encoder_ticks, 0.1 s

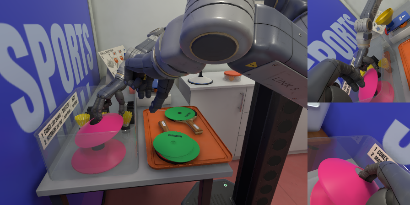R joints 17 67 -95 76 42 -38 50, 560 80 134, 5 22 -97, 85 50 15, 54, tips 15 14 124, 23 84 125, 7 80 124, -10 43 56, -22 42 51. L joints 79 53 -58 93 104 -92 -65, 434 295 283, 21 -31 -93, -30 88 -36, 30, tips 15 -24 124, 24 -69 125, 7 -70 125, -10 -40 66, -21 -39 60. Torso joints 688. Base. Camera 450 653 435, -7 -91 -40, -100 9 -3
2236,2809,963,2917,2527,1613,2613,54,15,14,124,23,84,125,7,80,124,-10,43,56,-22,42,51,2950,2651,1393,3104,3232,1006,1309,30,15,-24,124,24,-69,125,7,-70,125,-10,-40,66,-21,-39,60,688,0,0,2048

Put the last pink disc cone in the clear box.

2232,2788,960,2901,2508,1628,2613,39,16,22,123,23,78,125,6,79,124,-11,42,56,-21,42,51,2950,2651,1393,3104,3232,1006,1309,30,15,-25,123,24,-69,125,7,-70,125,-10,-40,66,-21,-39,59,688,0,0,2048
